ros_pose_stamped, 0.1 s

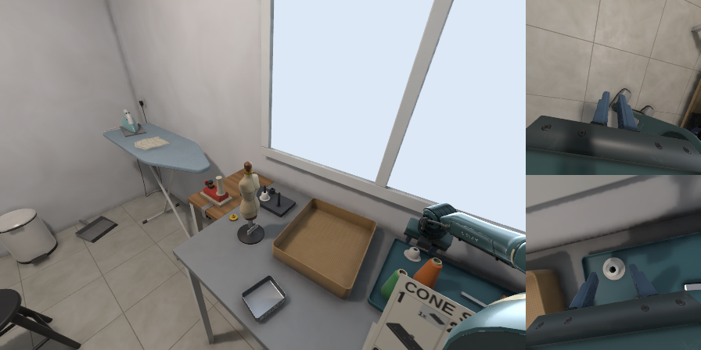R 410 -701 869, 20 -35 -92, -86 -51 1, 56. L 61 353 487, 21 -1 -98, 49 -86 12, 15. Base. Camera 115 -29 1450, 81 -28 -51, -33 -95 0
right_pose: {position: {x: 0.4098, y: -0.7009, z: 0.8690}, orientation: {x: 0.851, y: -0.485, z: 0.175, w: 0.103}}
right_gripper: {position: 0.0560}
left_pose: {position: {x: 0.0606, y: 0.3532, z: 0.4867}, orientation: {x: 0.960, y: 0.259, z: 0.103, w: 0.034}}
left_gripper: {position: 0.0150}
base: {forward: 0.0000, left: 0.0000, turn_left: 0.000}

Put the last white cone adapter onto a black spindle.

right_pose: {position: {x: 0.4098, y: -0.7009, z: 0.8630}, orientation: {x: 0.851, y: -0.485, z: 0.175, w: 0.103}}
base: {forward: 0.0002, left: 0.0001, turn_left: 0.000}
